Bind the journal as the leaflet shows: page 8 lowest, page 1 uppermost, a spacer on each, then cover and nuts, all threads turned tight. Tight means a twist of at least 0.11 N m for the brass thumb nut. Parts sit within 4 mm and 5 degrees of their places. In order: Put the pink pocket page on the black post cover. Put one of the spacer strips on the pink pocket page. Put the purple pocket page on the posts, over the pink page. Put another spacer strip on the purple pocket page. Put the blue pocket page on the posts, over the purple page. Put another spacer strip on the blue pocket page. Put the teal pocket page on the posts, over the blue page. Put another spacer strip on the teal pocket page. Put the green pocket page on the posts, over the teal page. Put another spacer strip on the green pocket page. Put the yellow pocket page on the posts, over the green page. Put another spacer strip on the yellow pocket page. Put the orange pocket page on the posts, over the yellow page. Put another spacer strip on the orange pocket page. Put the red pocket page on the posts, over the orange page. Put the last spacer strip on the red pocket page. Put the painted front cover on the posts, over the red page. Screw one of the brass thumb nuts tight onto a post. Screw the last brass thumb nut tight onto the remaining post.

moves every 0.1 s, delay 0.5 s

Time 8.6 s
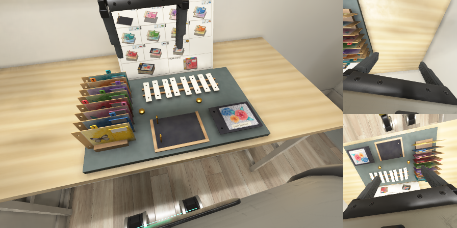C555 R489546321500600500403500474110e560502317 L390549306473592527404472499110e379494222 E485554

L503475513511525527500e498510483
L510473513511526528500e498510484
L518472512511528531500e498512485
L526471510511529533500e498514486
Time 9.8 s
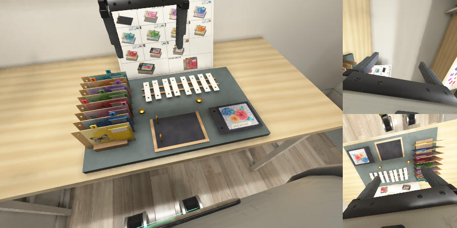C555 R489546321500600500403500474110e560502317 L403516318484514598521404518110e375508201 E485554

L550517475521528548500
L545526472521528547500
L540535469521528546500
L532542468521528544500
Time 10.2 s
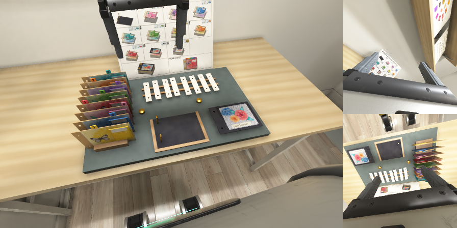C555 R489546321500600500403500474110e560502317 L427509314529492595575441472110e373516200 E485554

L524545468520529542500
L515544469516528538500
L506540472512525533500e497509509
Re500499499 L500536475509522529500e499504508
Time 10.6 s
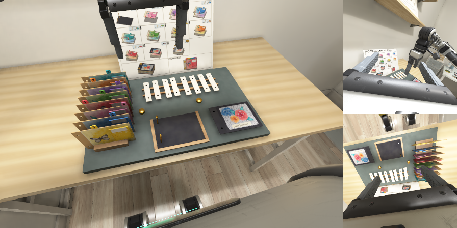C555 R489546321500600500403500474110e560502317 L448518303569501572572513432110e372524202 E485554

L495534478507521528500e498503509
Re500498499 L489534479506521528500e498502511
L484532482505519527500e498501510
L481529485504517525500e498501510
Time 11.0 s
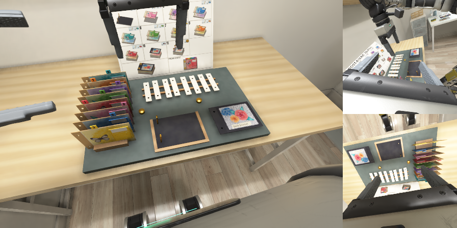C555 R489546321500600500403500474110e560502317 L457536290584532544517562424110e371529206 E485554

L478526487503516524500e498499511
L475522490502515524500e498498510
Re500499499 L473518491501514523500e499496510
Re500503501 L473515492500513521500e499496509
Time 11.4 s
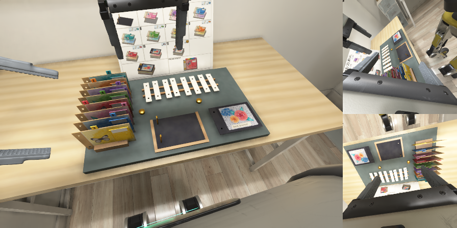C555 R489546321500600500403500474110e560502317 L454551280576561524467567434110e371530210 E485554

L473512494500512520500e498497508
Re500500500 L473509495500510519500e500495508
L474506496499509517500e501495507
L476504496499508516500e500496506
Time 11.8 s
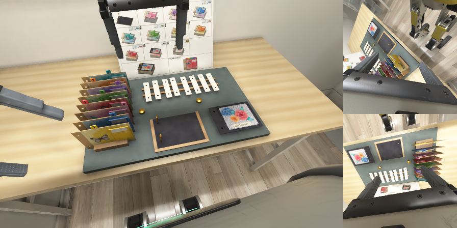C555 R489546321500600500403500474110e560501316 L444562275553584512431551449110e370529214 E485554

L478502497499506514500e501496505
L481501498499505512500e500497504
L483500498498504510500e500496503
L486499498498504508500
